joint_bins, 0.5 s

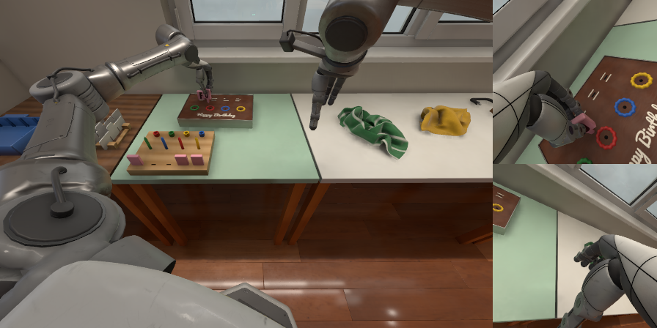R joints 106 37 -68 98 -106 93 -97, 560 54 247, 0 0 -100, 100 0 0, 104, tips 9 -10 133, 25 112 135, 7 113 135, -11 113 131. L joints 59 74 -48 79 78 -60 17, 750 533 119, 0 -1 -100, -100 5 0, 7, tips 17 -39 134, 26 -62 135, 7 -62 135, -11 -47 60. Torso joints 572. Base. Camera 127 37 489, 60 29 -74, 43 -90 0

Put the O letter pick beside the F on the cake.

128 128 128 128 128 128 128 255 128 128 128 128 128 128 128 128 128 128 128 128 149 99 106 90 81 117 200 0 127 128 128 128 128 128 128 128 128 128 128 128 127 128 128 128
